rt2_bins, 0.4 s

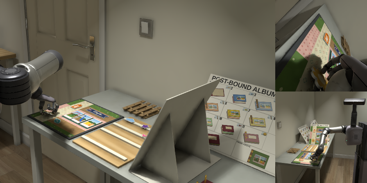R 518 47 813, -10 -17 -98, 79 -61 2, 13, tips 14 22 89, 14 57 91, 5 38 53, -9 36 47. Base. Camera -723 -888 1509, 87 35 -35, 38 -92 3

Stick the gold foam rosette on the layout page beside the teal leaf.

0 128 129 126 145 145 137 218 129 129 128 128 128 128 128 128 128 128 128 128 128 128 128
